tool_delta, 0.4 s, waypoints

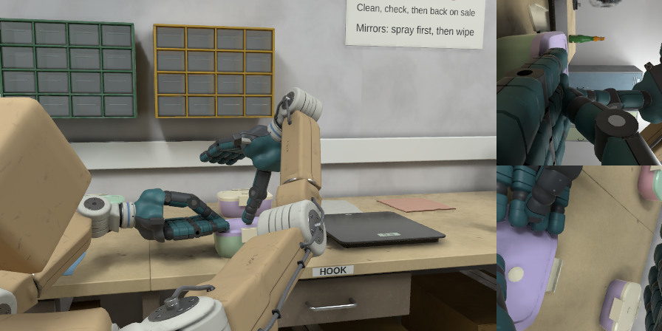R -35 196 1167, -57 71 41, -41 -68 61, 156, tips 0 -97 180, 43 93 184, 14 93 184, -14 93 184, -43 93 184. L -93 258 1123, 94 4 35, 4 -100 1, 0, tips 0 -13 180, 43 -23 197, 14 -23 197, -14 -23 197, -43 -23 197. Camera 1245, 0 13 99, 100 0 0

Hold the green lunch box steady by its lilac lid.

R501501506500500500500t500501499i500500500m500500500r500500500l500500500 L501493500501500500500t500473479i500509498m500504499r500504499l500509499
